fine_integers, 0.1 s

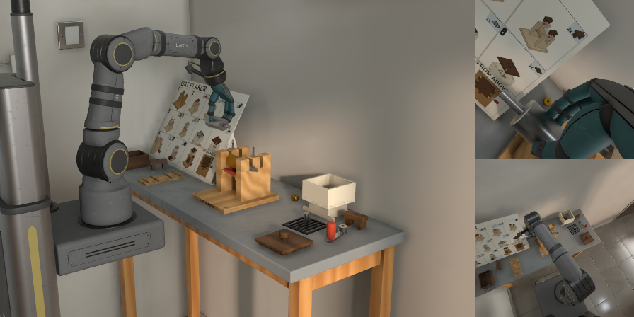R 456 89 213, -32 -1 -95, 95 2 -32, 29, tips 13 18 104, 18 59 105, 3 60 105. Base. Camera -492 -1412 610, 54 79 -28, 83 -56 -1
45625,8858,21341,-20213,-20723,3431,2861,1265,1843,10433,1816,5926,10495,338,6002,10487,0,0,0

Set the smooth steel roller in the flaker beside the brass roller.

47157,4495,21525,-19799,-20280,4204,1368,1494,4394,9598,1735,4254,10000,355,5126,10185,9,-9,0
